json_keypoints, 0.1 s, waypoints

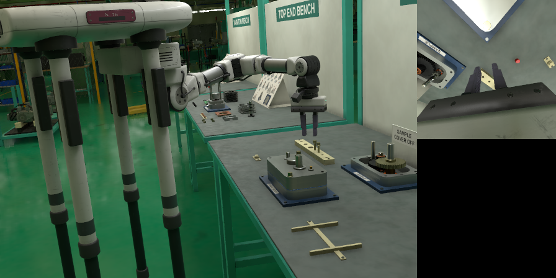R 608 -284 955, 0 -1 -100, -50 87 0, 25. Base. Camera -461 -1304 1309, 53 82 -23, 83 -56 -9
{"arm": {"points": [608.4, -282.9, 1074.9, 619.6, -303.3, 955.0, 596.8, -264.0, 954.8]}, "base": [0.0, 0.0, 0.000]}

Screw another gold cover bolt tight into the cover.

{"arm": {"points": [653.5, -254.7, 1066.9, 673.0, -269.9, 947.0, 634.3, -240.9, 946.8]}, "base": [-0.2, -0.4, 0.000]}
